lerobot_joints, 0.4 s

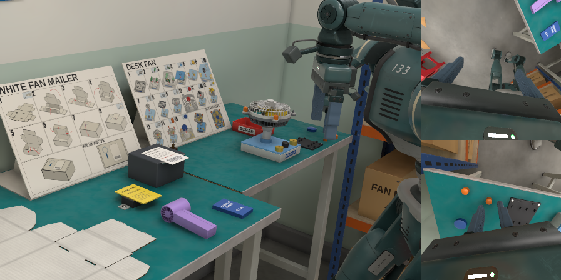R joints 63 125 -107 93 -73 51 -25, 72 -660 49, 0 1 -100, 26 97 1, 28. L joints -18 125 43 122 -51 89 -130, 329 256 345, 0 0 -100, 0 -100 0, 110. Torso joints 398. Base. Camera 621 1357 679, -7 -94 -33, -100 4 8
{"right_j1.pos": 63.2, "right_j2.pos": 124.9, "right_j3.pos": -107.0, "right_j4.pos": 93.1, "right_j5.pos": -73.1, "right_j6.pos": 51.5, "right_j7.pos": -25.3, "right_grip.pos": 25, "left_j1.pos": -18.3, "left_j2.pos": 124.9, "left_j3.pos": 43.3, "left_j4.pos": 121.6, "left_j5.pos": -51.4, "left_j6.pos": 88.6, "left_j7.pos": -130.2, "left_grip.pos": 100, "t1.pos": 397.9, "forward.pos": 0.0, "left.pos": 0.0, "turn_left.pos": 0.0}

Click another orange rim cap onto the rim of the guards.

{"right_j1.pos": 63.6, "right_j2.pos": 124.6, "right_j3.pos": -108.2, "right_j4.pos": 92.2, "right_j5.pos": -72.9, "right_j6.pos": 50.7, "right_j7.pos": -26.2, "right_grip.pos": 25, "left_j1.pos": -18.3, "left_j2.pos": 124.9, "left_j3.pos": 43.3, "left_j4.pos": 121.6, "left_j5.pos": -51.5, "left_j6.pos": 88.6, "left_j7.pos": -130.2, "left_grip.pos": 100, "t1.pos": 397.9, "forward.pos": 0.0, "left.pos": 0.0, "turn_left.pos": 0.0}
